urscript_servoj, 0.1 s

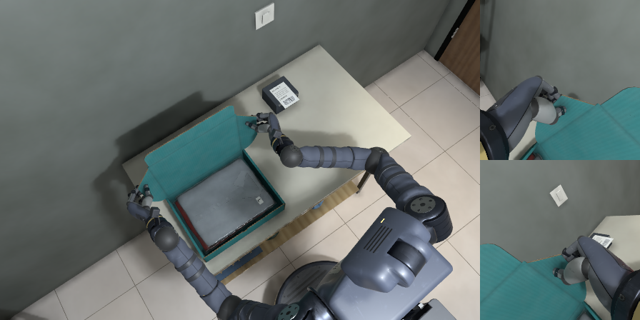R joints 48 24 -54 102 -13 -76 141, 687 -94 1122, 81 47 -35, 50 -87 0, 0, tips 14 35 124, 20 49 125, 3 52 125, -12 58 121, -28 59 109. L joints 28 20 6 95 21 -50 75, 713 341 1123, 76 -56 -34, -60 -80 0, 0, tips 14 -39 123, 21 -51 124, 5 -55 124, -13 -60 121, -28 -54 110. Torso joints 775. Base. Camera 102 300 2336, 36 -20 -91, -61 -79 -6
servoj([0.8450, 0.4130, -0.9431, 1.7808, -0.2204, -1.3292, 2.4655]) # right
rq_move(254) # right
set_thumb([0.014, 0.035, 0.124]) # right
set_index([0.020, 0.049, 0.125]) # right
set_middle([0.003, 0.052, 0.125]) # right
set_ring([-0.012, 0.058, 0.121]) # right
set_little([-0.028, 0.059, 0.109]) # right
servoj([0.4972, 0.3570, 0.0997, 1.6502, 0.3731, -0.8766, 1.3129]) # left
rq_move(255) # left
set_thumb([0.014, -0.039, 0.123]) # left
set_index([0.021, -0.051, 0.124]) # left
set_middle([0.005, -0.055, 0.124]) # left
set_ring([-0.013, -0.060, 0.121]) # left
set_little([-0.028, -0.054, 0.110]) # left
set_torso([0.775])
set_base([0.000, 0.000, 0.0000])

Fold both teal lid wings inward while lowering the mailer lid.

servoj([0.8301, 0.3495, -0.9593, 1.7631, -0.3404, -1.4307, 2.5339]) # right
set_thumb([0.017, 0.058, 0.115]) # right
set_index([0.020, 0.040, 0.121]) # right
set_middle([0.004, 0.046, 0.121]) # right
set_little([-0.027, 0.057, 0.109]) # right
servoj([0.4694, 0.2659, 0.1256, 1.7122, 0.1785, -0.8885, 1.4108]) # left
set_thumb([0.020, -0.073, 0.104]) # left
set_index([0.019, -0.031, 0.113]) # left
set_middle([0.005, -0.049, 0.120]) # left
set_ring([-0.012, -0.053, 0.119]) # left
set_torso([0.774])
set_base([0.000, 0.000, -0.0005])
